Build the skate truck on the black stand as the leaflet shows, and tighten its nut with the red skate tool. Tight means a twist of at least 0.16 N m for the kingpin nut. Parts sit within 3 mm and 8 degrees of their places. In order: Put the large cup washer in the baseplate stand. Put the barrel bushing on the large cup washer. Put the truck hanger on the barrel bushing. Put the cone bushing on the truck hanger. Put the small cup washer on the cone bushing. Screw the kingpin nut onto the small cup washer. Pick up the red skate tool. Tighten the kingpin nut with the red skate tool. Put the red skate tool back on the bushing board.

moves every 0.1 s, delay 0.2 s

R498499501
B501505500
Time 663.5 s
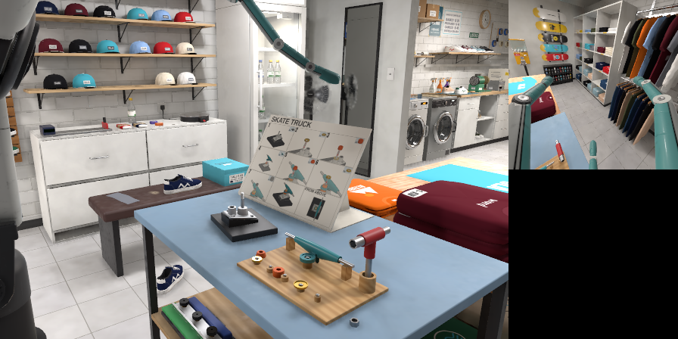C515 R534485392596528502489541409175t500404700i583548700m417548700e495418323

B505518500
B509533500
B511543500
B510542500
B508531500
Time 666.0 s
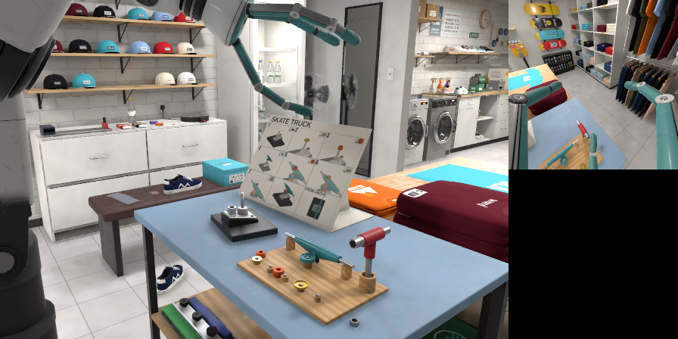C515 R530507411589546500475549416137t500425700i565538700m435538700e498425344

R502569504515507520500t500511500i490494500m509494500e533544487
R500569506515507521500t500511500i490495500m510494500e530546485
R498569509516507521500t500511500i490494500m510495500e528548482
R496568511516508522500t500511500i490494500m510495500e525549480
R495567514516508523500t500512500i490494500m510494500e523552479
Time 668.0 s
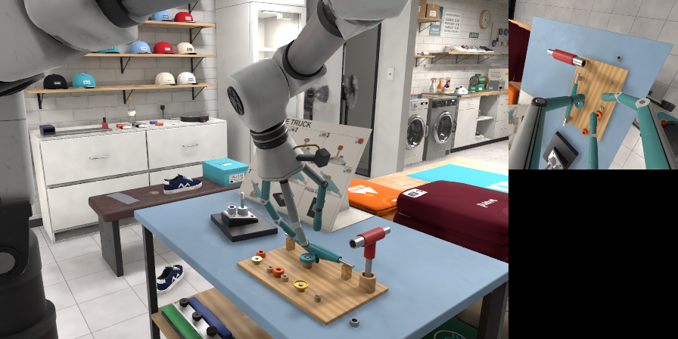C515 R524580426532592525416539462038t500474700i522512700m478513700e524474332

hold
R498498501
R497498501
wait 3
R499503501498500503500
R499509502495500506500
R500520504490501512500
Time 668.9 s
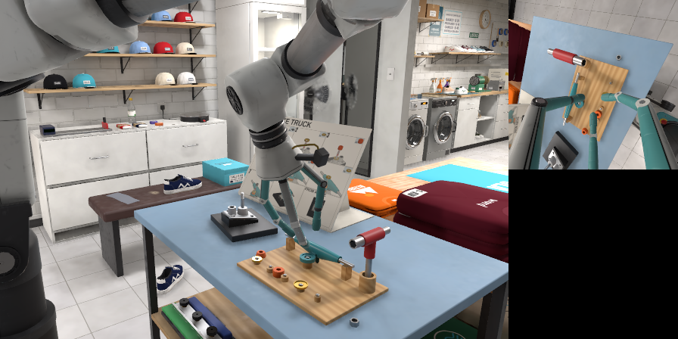C515 R524580426531592525416539462038t500474700i522512700m478513700e524474332

R501530506487501517500
R502537508484501521500e510519536
R502539508484500522500
R501533507488500517500
R499524504493500511500
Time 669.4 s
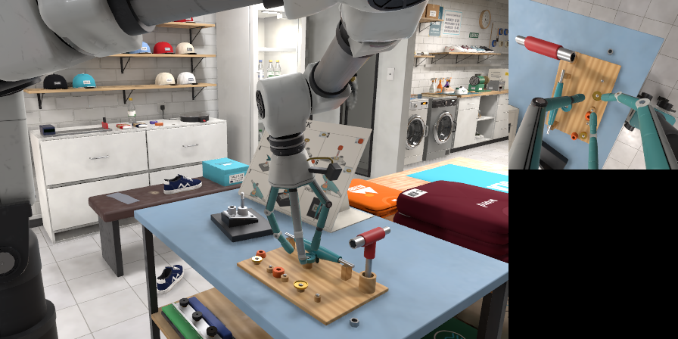C515 R523591427513599509410515458038t500474700i522512700m478513700e527478341

R498513502
hold
hold
hold
hold
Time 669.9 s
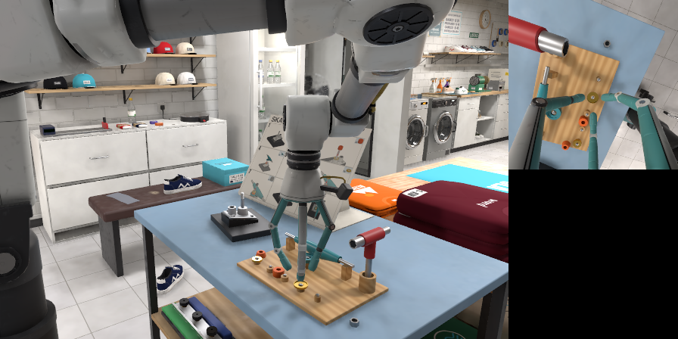C515 R523599427500600500409500458038t500474700i522512700m478513700e529484349

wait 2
R499502500
R500507500
R501512500
R501516500
R500515500
R499513500
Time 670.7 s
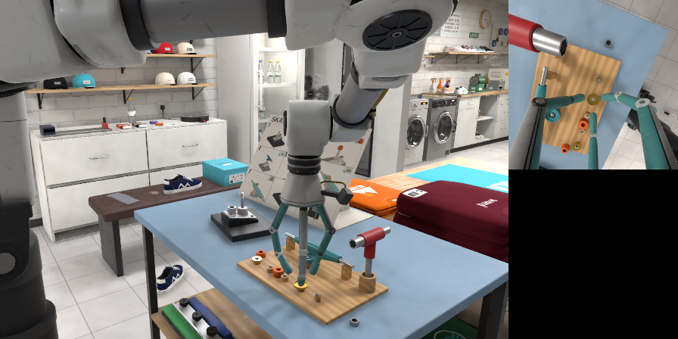C515 R523602427500600500409500457038t500474700i522512700m478513700e529485350

R498508501
hold
hold
R499499500
hold
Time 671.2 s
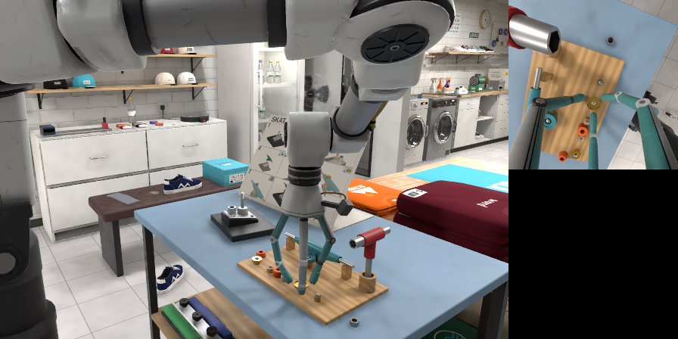C515 R523606427500600500409500458038t500474700i522512700m478513700e529488351

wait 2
Rt500503500i497498500m503498500
Rt500505500i495497500m504497500
Rt500505500m504497500
Rt500505500i496498500m504497500
Rt500503499i496498499m504498499
Rt500503499i496498499m504498499
Rt500503499i495497499m504498499
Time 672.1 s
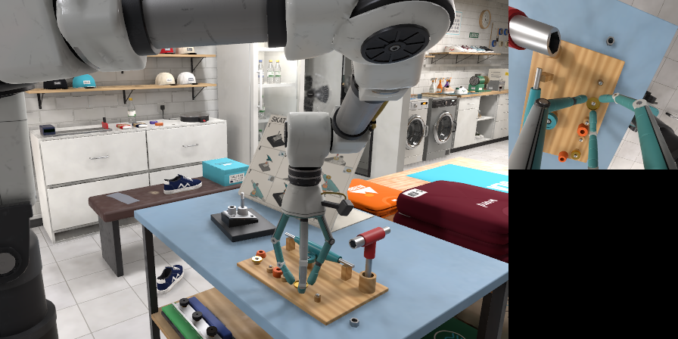C515 R523606427500600500409500458027t500480700i517510700m482510700e529488351

R498497500
R498495500i496498499m504498499
R498493500
R499492501
hold
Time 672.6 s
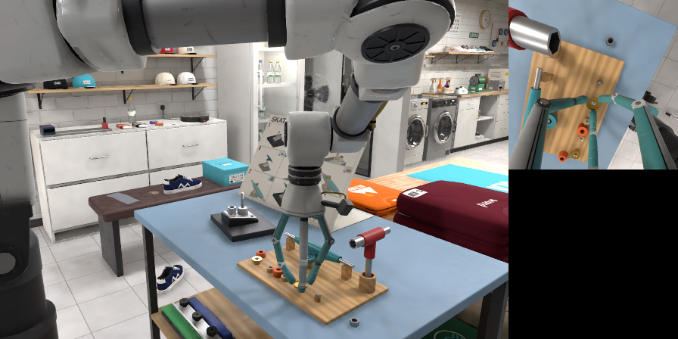C515 R523606427500600500409500458025t500482699i516509700m483509700e529488351

R499496501t500502500i497498499m502499500
Rt500499501i502501501m499501501
hold
hold
hold
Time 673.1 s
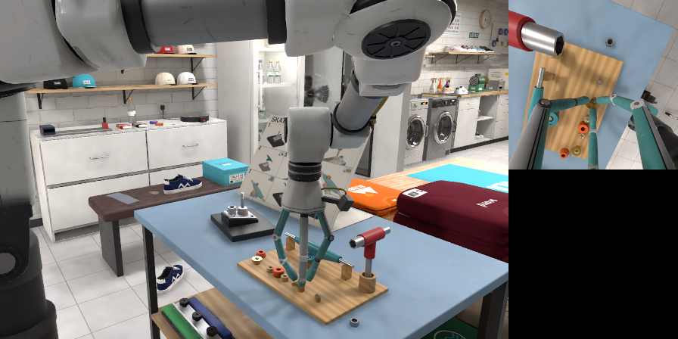C515 R523604427500600500409500458017t500484699i512507699m487507699e529487350

R498492500t500498500i503501500m497502500
R498485501500499500500t500493500i506504500m494504500
R497475505500493500500t500494500i506503500
R496471510499485500500
R494475515498477500500e499487515
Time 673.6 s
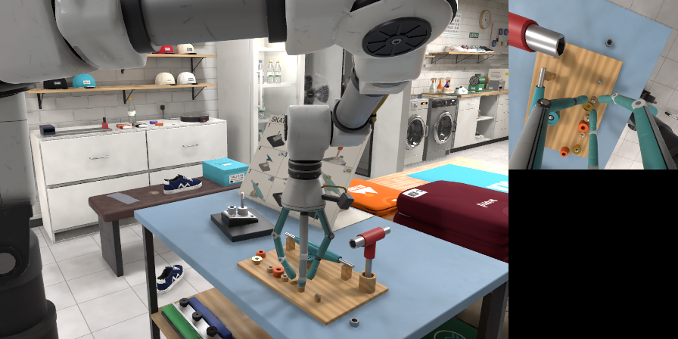C515 R523602427500600500410500457027t500480700i517510700m483510700e529487350

R493482519494474499500e500489526
R493492519486477498500e499492549
R494499517478483497500e496497568
R495503515472488495500e490498583
R495504514469490494500e484505588
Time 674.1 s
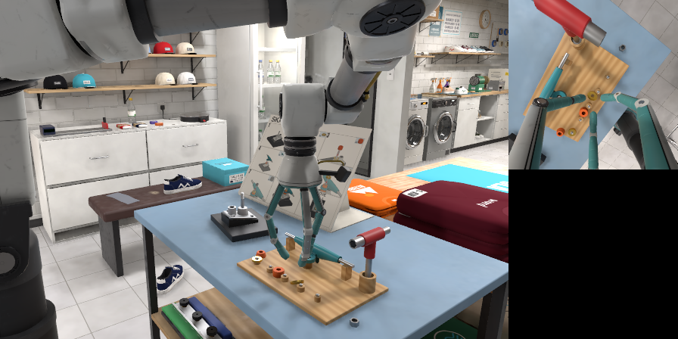C515 R522594432501600495424497435035t500476700i521512700m480512700e529482357

R495507513468491493500e479515586
R494510512470492493500e477530578
R495514509477494494500e481533558
R496516505485496496500
hold
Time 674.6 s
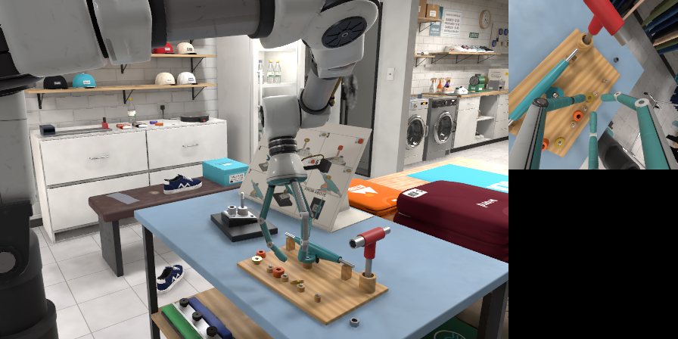C515 R521596435512589456434474430035t500476700i521512700m480512700e522485391

R499506500497499498500
hold
hold
R498499500
R498499500500500500500
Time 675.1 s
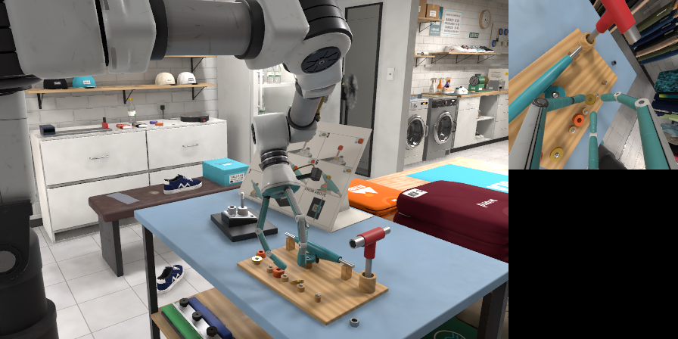C515 R521600436517582445435467431035t500476700i521512700m480512700e519492401

hold
hold
R499500499503499502500
R499501498506497504500
R500503496510495507500
R500504495513493508500
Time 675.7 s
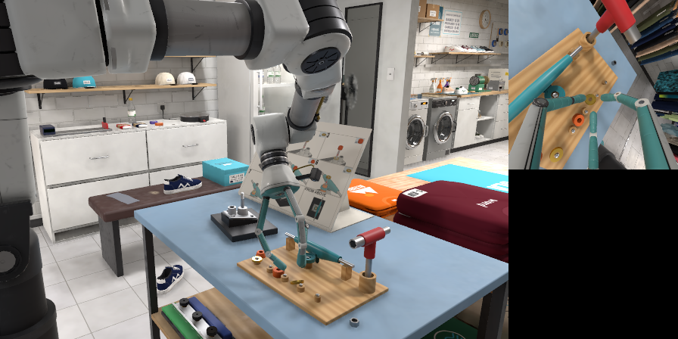C515 R521600436516582446435467431035t500476700i521512700m480512700e519492401

R500507494512494508500
R500509494509495506500
R500511494
R500510496
R500507497
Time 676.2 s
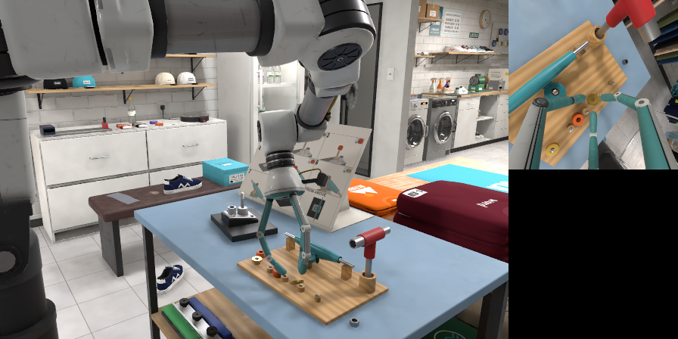C515 R521603434512591459444472422035t500476700i521512700m480512700e524491389

hold
hold
hold
Rt500503500i497498500m502498500
Rt500505500i495497500m504497500
Rt500505500m504497500
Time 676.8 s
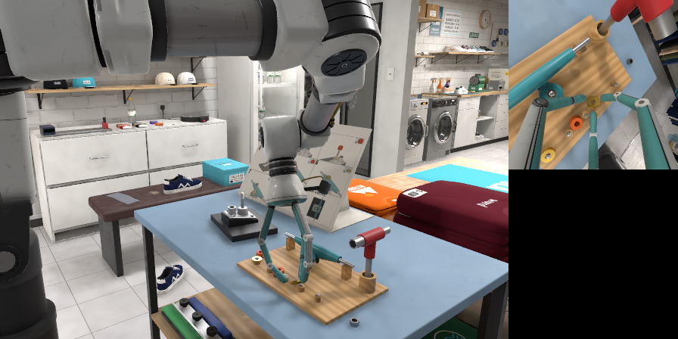C515 R521606433511591461445473421034t500477699i521512700m480512700e524493387

Rt500505500i495497500m504498500
Rt500505500i495497500m504498500
Rt500505500i495497500m504498500
Rt500505500i495497500m504498500
Rt500505500i495497500m505497500
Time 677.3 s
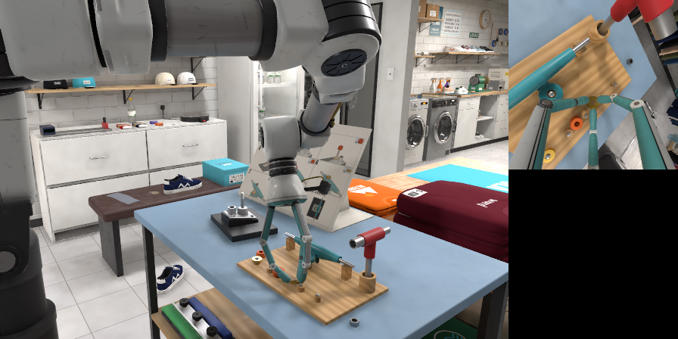C515 R521606433511591461445473421018t500485699i513507700m485508700e525493387

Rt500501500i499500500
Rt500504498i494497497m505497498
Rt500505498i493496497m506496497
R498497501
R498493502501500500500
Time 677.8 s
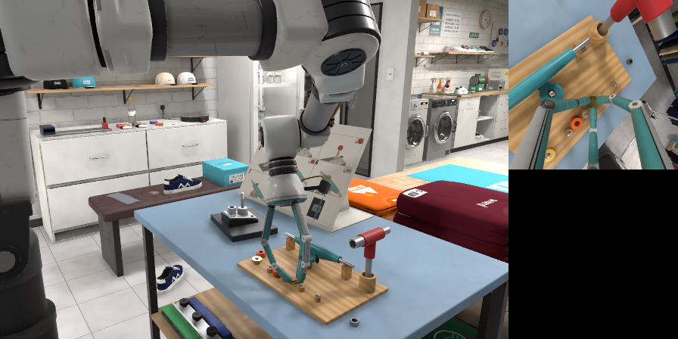C515 R521606433511591461445473421015t500487700i512507700m487507700e524492387

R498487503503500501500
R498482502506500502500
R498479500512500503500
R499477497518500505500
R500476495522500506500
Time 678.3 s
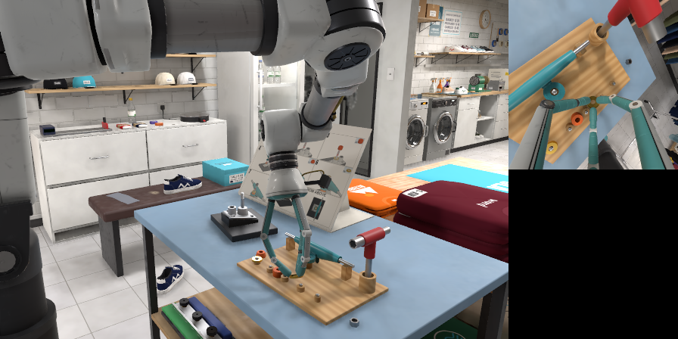C515 R521603434510593464446475420015t500487700i512507700m487507700e525491385

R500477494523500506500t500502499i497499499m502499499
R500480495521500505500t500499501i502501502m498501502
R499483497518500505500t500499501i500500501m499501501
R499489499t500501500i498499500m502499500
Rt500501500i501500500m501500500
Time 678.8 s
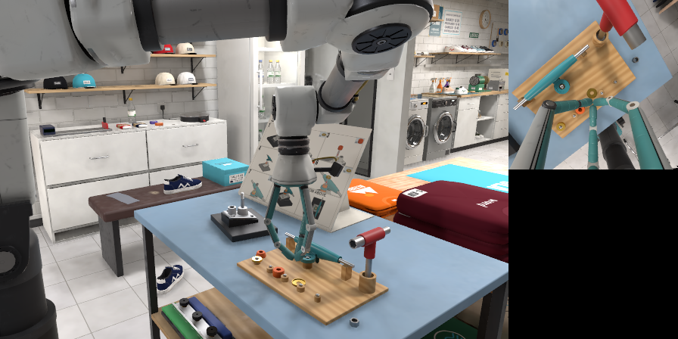C515 R521595434503600492447495415004t500491699i506504699m492504699e529486361

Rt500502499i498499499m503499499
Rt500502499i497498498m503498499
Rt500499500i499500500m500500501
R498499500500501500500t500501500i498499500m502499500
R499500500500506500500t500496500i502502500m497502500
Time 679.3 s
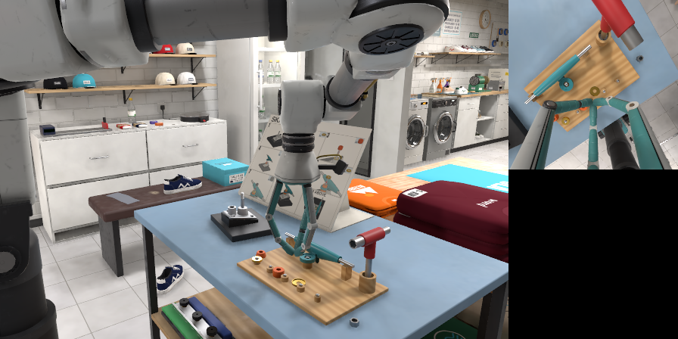C515 R521593435500600500447500415000t500493698i505503698m494503698e529486353

R499501500500513500500t500488501i511506501m490506500
R500502500500522500500t500483501i516510501m485509501
R500503500500529500500t500486501i515508501m487508501
R500504499500533499500
R500505499500535499500t500498500
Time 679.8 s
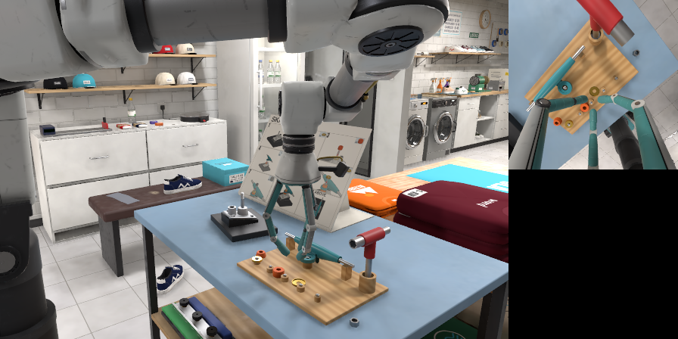C515 R521593435500600500434500425029t500478699i517510700m482510699e529487353

R500505499500535500500m499500500
R500505500500535500500e500501501
R500504500500535500500
R500504500500535500500
R500504500500535500500
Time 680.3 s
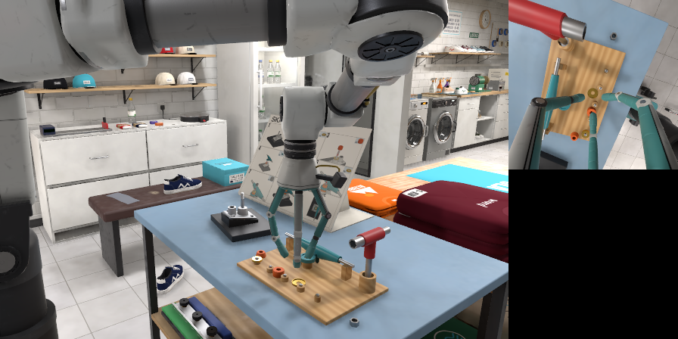C515 R522596434500600500407500464039t500474700i523513700m478513700e529488353

R500504500500535500500
R500504500500535499500
R499505500500534499500
R499507500500529500500
R499508500500522500500
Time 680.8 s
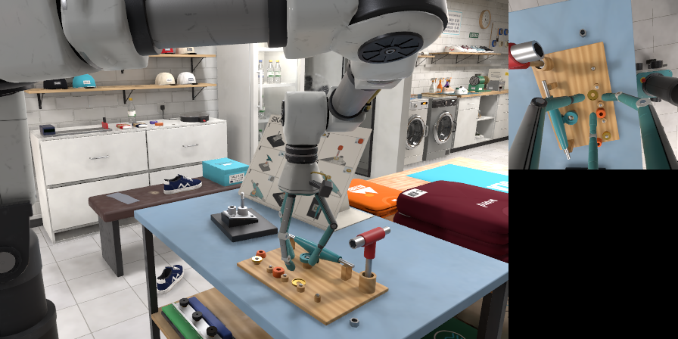C515 R522598434500600500401500512039t500474700i523513700m477513700e529488354

R499507500500513500500
hold
hold
R499499500
hold
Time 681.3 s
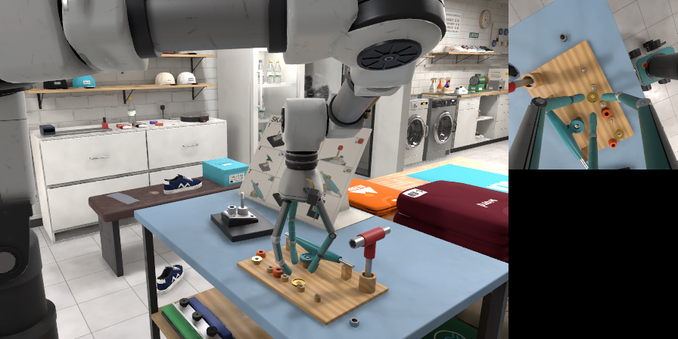C515 R522601434500600500407500536039t500474700i523513700m477513700e530490354

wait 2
R499502500
R500507499e500503501
R500512499e500505503
R500516499
R500515500
R499513500
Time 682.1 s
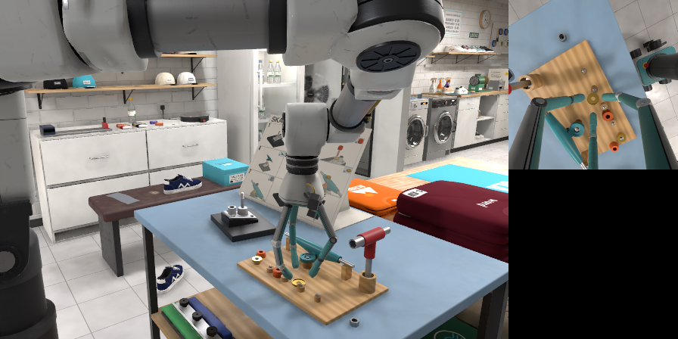C515 R523603434500600500407500536039t500474700i523513700m477513700e530490355

hold
hold
hold
hold
R499499500t500503500i497499500m503499500
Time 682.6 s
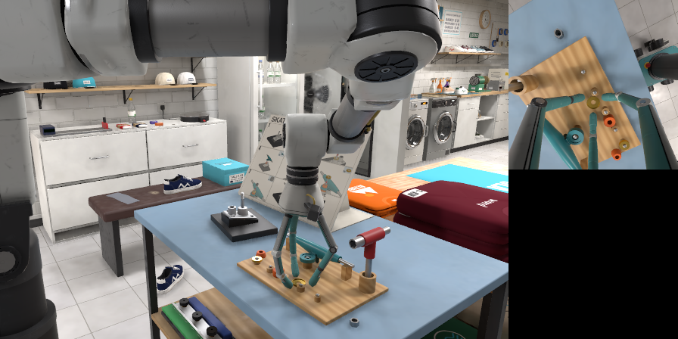C515 R523608434500600500407500536039t500474700i523513700m477513700e530493356

Rt500508500i492496500m508496500
Rt500512500i489494500m511494500
Rt500512500i489494500m511494500
Rt500503499i495497498m504497498
Rt500501498m503498497
Rt500504499i493496498m506496498
R499498500
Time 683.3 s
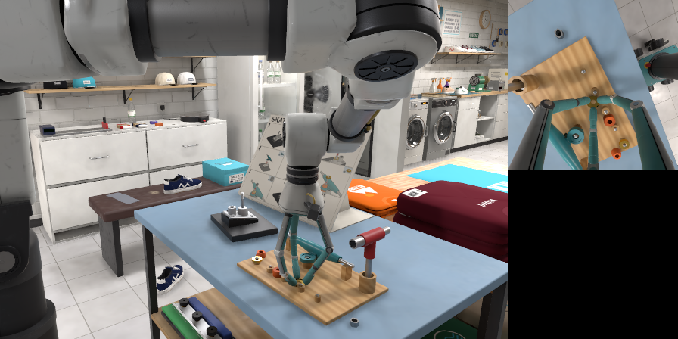C515 R523607434500600500407500536015t500487700i513507700m488507700e530493356

R499495500t500505500
R499494500
R498493500
R498494500
hold
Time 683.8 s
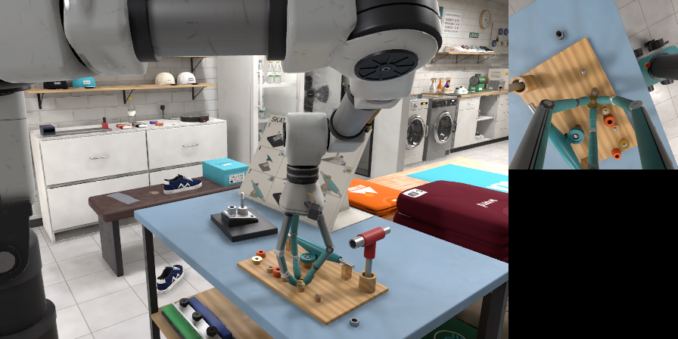C515 R523607433500600500407500536015t500486700i512507700m488507700e530492355

hold
hold
R498492501
R498485501
R496471505501499498500
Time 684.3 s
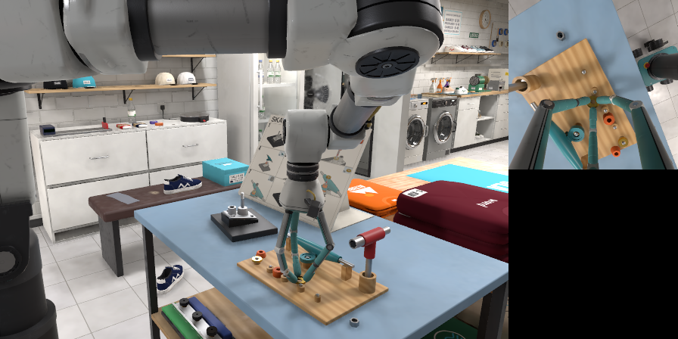C515 R523606433500600500407500536015t500486700i512507700m488507700e530492355

R494460510504497496500
R488454522508493492500
R482454532511490488500e497472503
R478458543514487485500e497473511
R475462550516485483500e496473519
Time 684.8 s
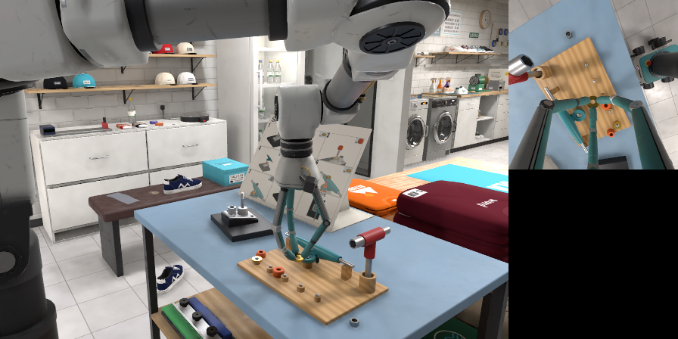C515 R521593438505600505405503532015t500486700i512507700m488507700e529486353

R474467554516483484500
R473470556515482485500
R473475559511482488500
R473478561507482491500e494491541
R474482563502482495500e491494549
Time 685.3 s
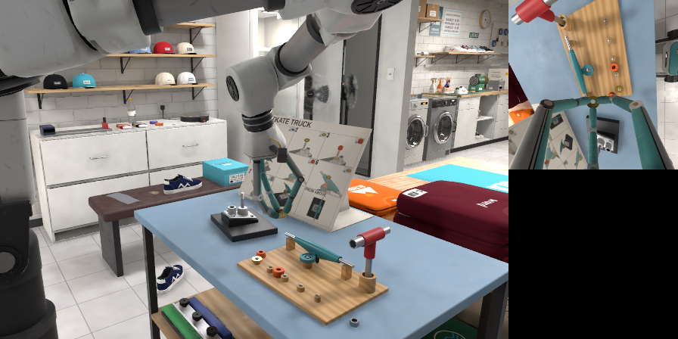C515 R513579460522593529403519513015t500487700i512507700m488506700e528476362

R475485564497482498500e489497552
R475487566491481502500e485504560
R476489567486481505500
R477490566481482507500
R478492564478483509500
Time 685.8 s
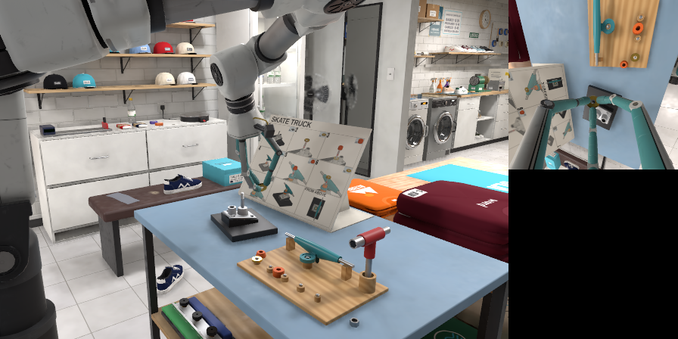C515 R503572485518593532403523488015t500487700i512507700m488506700e523474383

R478496560477484509500
R480500554479485509500
R484506538485489507500
R490510522
R496509508
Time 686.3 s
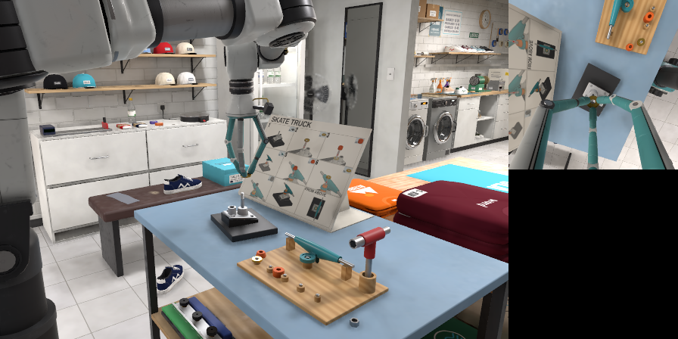C515 R494571508502600504408503462015t500487700i512507700m488506700e508482415

hold
hold
hold
hold
hold
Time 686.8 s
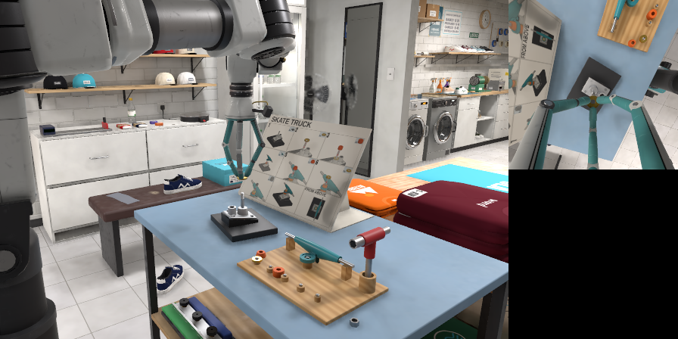C515 R492574511500600500409500458015t500487700i512507700m488506700e502487423

hold
R498504500
R498509500
R498517500
R498522500
R498522500
R498517500
